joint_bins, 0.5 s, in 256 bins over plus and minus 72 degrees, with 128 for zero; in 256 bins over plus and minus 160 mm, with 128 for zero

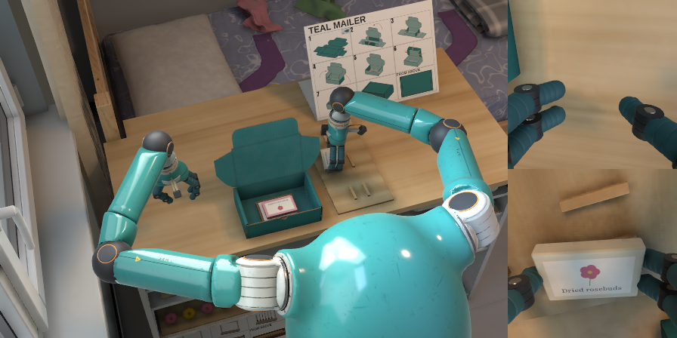R joints 81 42 -61 73 77 -85 -121, 575 -143 832, 1 7 -100, -97 22 0, 75, tips 0 -48 145, 12 44 147, -12 44 147. L joints 60 76 -31 103 89 -93 -52, 481 329 951, 9 -13 -99, 2 99 -13, 43, tips 0 30 145, 12 -29 147, -12 -30 147. Torso joints 454. Base. Camera -652 422 2374, 62 -16 -76, -29 -96 -3

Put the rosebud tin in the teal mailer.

134 133 133 133 133 118 134 121 128 128 128 128 128 128 128 128 128 128 128 128 128 128 128 128 86 128 128 128 128 128 128 128 128 128 128 128 128 128
